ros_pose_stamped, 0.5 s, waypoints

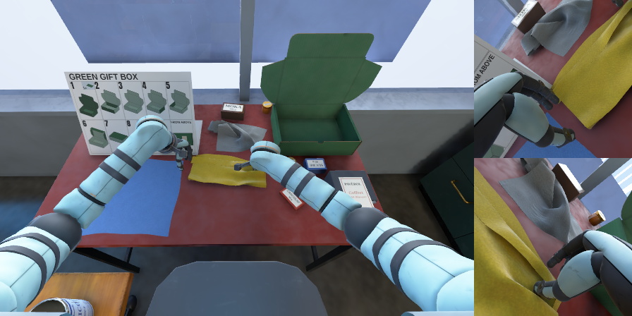R 527 -65 817, 0 0 -100, 100 1 0, 15, tips 13 20 105, 13 59 105, 5 37 62. L 492 176 875, -26 -1 -97, -94 25 25, 40, tips 13 -13 105, 18 -65 105, 4 -66 105. Base. Head 0 52. Camera 87 1 1465, 58 0 -81, 0 -100 0
right_pose: {position: {x: 0.5274, y: -0.0649, z: 0.8173}, orientation: {x: 0.705, y: 0.709, z: 0.001, w: 0.001}}
right_gripper: {position: 0.0148}
right_thumb: {thumb_x: 0.0129, thumb_y: 0.0202, thumb_z: 0.1049}
right_index: {index_x: 0.0129, index_y: 0.0585, index_z: 0.1055}
right_middle: {middle_x: 0.0053, middle_y: 0.0366, middle_z: 0.0622}
left_pose: {position: {x: 0.4921, y: 0.1760, z: 0.8746}, orientation: {x: 0.606, y: -0.785, z: -0.077, w: 0.104}}
left_gripper: {position: 0.0399}
left_thumb: {thumb_x: 0.0127, thumb_y: -0.0131, thumb_z: 0.1047}
left_index: {index_x: 0.0177, index_y: -0.0654, index_z: 0.1055}
left_middle: {middle_x: 0.0036, middle_y: -0.0658, middle_z: 0.1050}
base: {forward: 0.0000, left: 0.0000, turn_left: 0.000}
head: {pan: -0.002, tilt: 0.909}

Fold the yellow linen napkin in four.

right_pose: {position: {x: 0.5275, y: -0.0645, z: 0.8167}, orientation: {x: 0.705, y: 0.710, z: 0.000, w: 0.000}}
right_gripper: {position: 0.0045}
right_thumb: {thumb_x: 0.0129, thumb_y: 0.0271, thumb_z: 0.1049}
right_index: {index_x: 0.0129, index_y: 0.0520, index_z: 0.1055}
right_middle: {middle_x: 0.0052, middle_y: 0.0366, middle_z: 0.0623}
left_pose: {position: {x: 0.4921, y: 0.1759, z: 0.8746}, orientation: {x: 0.606, y: -0.785, z: -0.077, w: 0.104}}
left_gripper: {position: 0.0400}
left_thumb: {thumb_x: 0.0126, thumb_y: -0.0132, thumb_z: 0.1044}
left_index: {index_x: 0.0177, index_y: -0.0655, index_z: 0.1055}
left_middle: {middle_x: 0.0036, middle_y: -0.0655, middle_z: 0.1051}
base: {forward: -0.0002, left: -0.0002, turn_left: 0.000}
